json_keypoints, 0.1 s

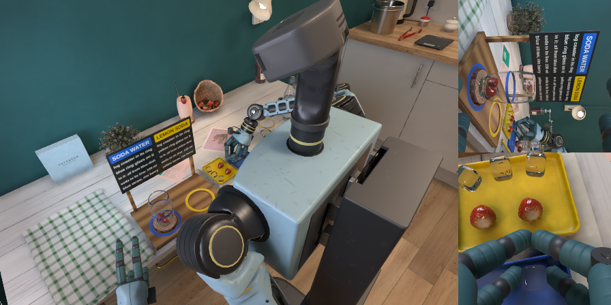R 485 -243 40, 17 58 -80, 96 -28 0, 0, tips 19 -9 128, 19 5 127, -19 16 130, -19 -17 131. L 312 308 166, 86 -51 -7, 3 -8 100, 112, tips 19 66 131, 19 -66 131, -19 -66 131, -19 66 131. Base. Camera -126 384 823, 53 -54 -65, -73 -68 -4
{"right": {"points": [464.7, -312.9, 135.5, 475.2, -240.6, 39.7, 494.4, -246.2, 39.7], "thumb": [18.6, -8.5, 128.1], "index": [18.6, 4.7, 126.5], "middle": [-18.6, 15.9, 130.4], "ring": [-18.6, -17.0, 130.5]}, "left": {"points": [209.0, 369.0, 174.5, 314.2, 302.9, 231.9, 309.9, 313.3, 100.6], "thumb": [18.6, 66.1, 131.1], "index": [18.6, -66.1, 131.0], "middle": [-18.6, -66.1, 131.0], "ring": [-18.6, 66.1, 131.0]}, "base": [0.0, 0.0, 0.000]}

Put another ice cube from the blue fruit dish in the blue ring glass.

{"right": {"points": [464.7, -312.9, 135.5, 470.7, -239.4, 39.7, 498.9, -247.5, 39.7], "thumb": [18.6, -13.2, 129.8], "index": [18.6, 12.6, 129.4], "middle": [-18.6, 12.7, 129.4], "ring": [-18.6, -13.9, 129.5]}, "base": [-0.2, -0.2, 0.000]}
